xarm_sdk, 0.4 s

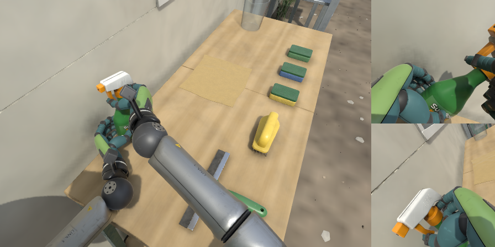R 597 328 165, 4 94 -33, 100 -5 0, 22, tips 13 21 124, 14 71 125, 6 45 63, -10 42 56, -22 41 51. L 581 321 65, 99 12 -10, 12 -99 0, 45, tips 16 -17 124, 21 -77 125, 4 -77 125, -13 -77 121, -28 -73 109. Camera 262 -35 600, 59 27 -76, 46 -89 4
right.set_servo_cartesian([597.5, 328.2, 164.9, -179.6, -70.9, 87.0])
right.set_gripper_position(194)
right.move_thumb(12.8, 21.1, 123.7)
right.move_index(14.2, 71.5, 124.8)
right.move_middle(6.0, 44.6, 63.2)
right.move_ring(-10.4, 41.9, 56.2)
right.move_little(-21.8, 41.2, 51.1)
left.set_servo_cartesian([581.4, 320.7, 64.8, 179.0, -84.1, 7.8])
left.set_gripper_position(396)
left.move_thumb(15.7, -17.1, 124.1)
left.move_index(20.8, -76.5, 125.5)
left.move_middle(3.9, -77.0, 125.4)
left.move_ring(-12.6, -76.6, 121.2)
left.move_little(-27.6, -73.3, 109.2)

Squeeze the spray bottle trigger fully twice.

right.set_servo_cartesian([596.5, 327.1, 166.7, -179.3, -70.7, 86.5])
right.set_gripper_position(58)
right.move_thumb(20.5, 50.1, 114.2)
right.move_index(19.1, 41.5, 113.8)
right.move_middle(6.0, 44.6, 63.1)
right.move_ring(-10.7, 42.1, 56.0)
right.move_little(-21.8, 42.2, 51.1)
left.set_servo_cartesian([581.5, 320.9, 64.3, 179.2, -84.1, 7.7])
left.set_gripper_position(264)
left.move_thumb(14.6, -43.0, 117.6)
left.move_index(20.1, -62.3, 122.2)
left.move_middle(4.3, -69.3, 123.1)
left.move_ring(-12.4, -73.4, 120.8)
left.move_little(-27.6, -73.2, 109.2)
